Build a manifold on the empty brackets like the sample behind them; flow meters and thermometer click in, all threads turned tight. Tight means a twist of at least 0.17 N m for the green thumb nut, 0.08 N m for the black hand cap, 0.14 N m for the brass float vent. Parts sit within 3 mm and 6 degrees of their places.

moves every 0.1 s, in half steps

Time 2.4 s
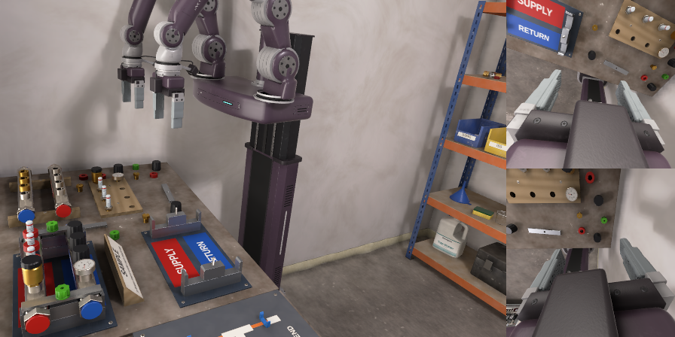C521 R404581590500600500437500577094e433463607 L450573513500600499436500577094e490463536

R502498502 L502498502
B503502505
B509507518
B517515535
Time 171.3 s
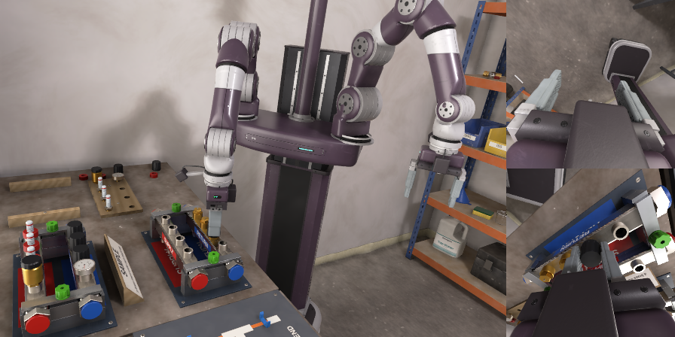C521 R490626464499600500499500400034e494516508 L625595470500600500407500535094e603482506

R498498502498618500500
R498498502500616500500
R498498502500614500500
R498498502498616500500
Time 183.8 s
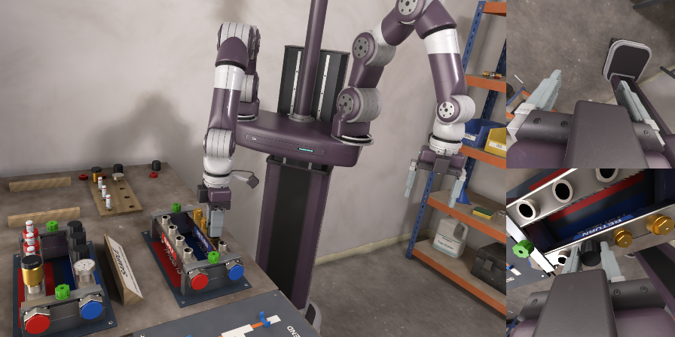C521 R490627464500600500480500598034e494514506 L625595470500600500406500535094e603482506

R496498502500594500500
R498498502500558500500
R498498502500522500500
R500498502
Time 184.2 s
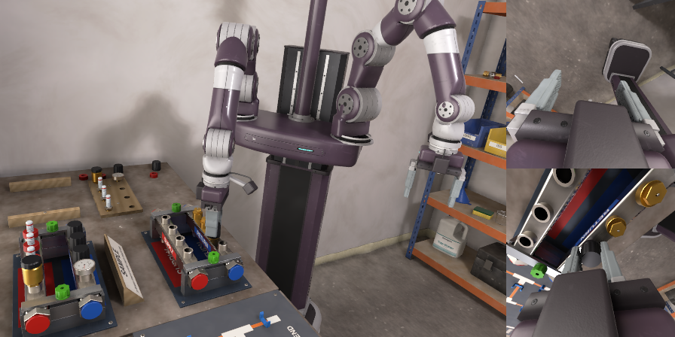C521 R490627464500600500515500599034e493514506 L625595470500600500407500536094e603482506

hold
R500498502500500500512
hold
hold
hold
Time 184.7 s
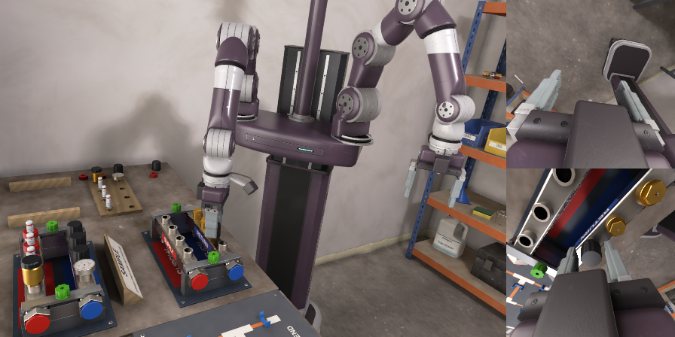C521 R490627464500600500515500599046e494514506 L625595470500600500407500535094e603482506

R498496502
R498484502
R496468504
R487442511
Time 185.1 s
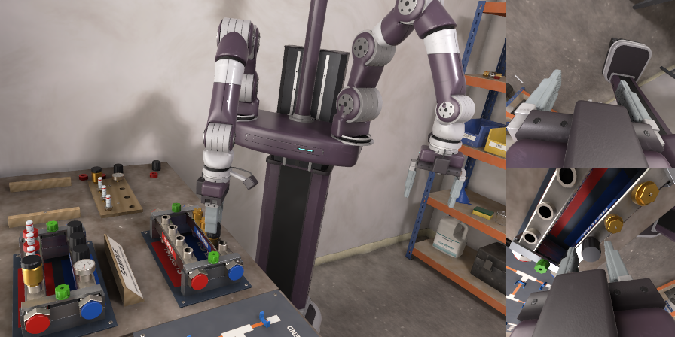C521 R489622465500600500515500599046e493512507 L625595470500600500407500535094e603482506

R472426523500496500500
R444448545500490500500
R416482568500486500500
R402500577500486500500e450488543 Le500498500
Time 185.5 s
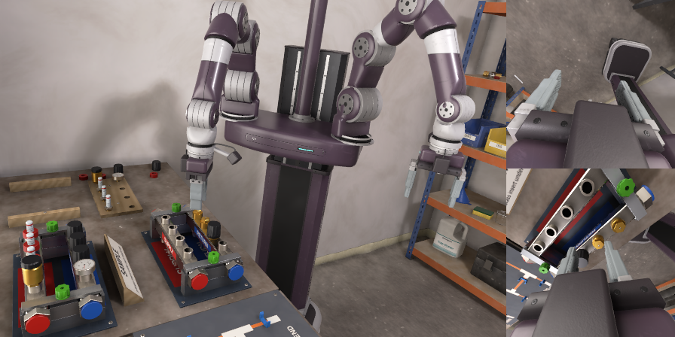C521 R476613475500600499508501600046e488502516 L625595470500600500407500535094e603482506

R398508577502486502500
R398510577502484502500
R403510579502484502500
R403508581500484502500
